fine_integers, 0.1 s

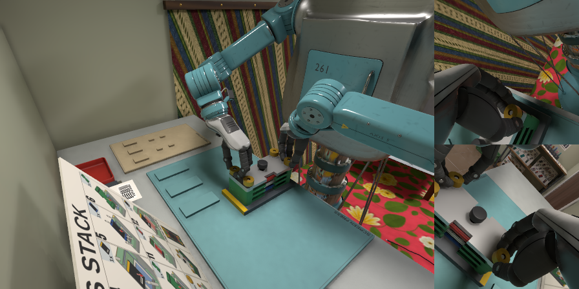R 455 -26 98, 0 -2 -100, -5 100 -1, 17, tips 14 32 123, 24 64 124, 6 64 124. L 314 29 98, 1 0 -100, 47 88 1, 17, tips 17 -31 124, 24 -64 125, 6 -63 124. Base. Camera 752 323 443, -49 -70 -52, -82 57 0
45477,-2601,9756,827,-31374,234,1708,1407,3207,12326,2407,6411,12445,617,6418,12398,31385,2937,9811,7651,30379,95,1726,1681,-3085,12373,2366,-6359,12478,594,-6262,12416,0,0,0

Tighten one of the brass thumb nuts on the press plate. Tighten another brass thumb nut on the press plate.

45357,-2398,9756,-7065,-30622,68,225,1707,5007,11726,2213,5625,12245,617,5618,12098,31285,2818,9811,15286,27423,8,270,1681,-4585,11873,2238,-5616,12235,597,-5649,12197,1,3,0
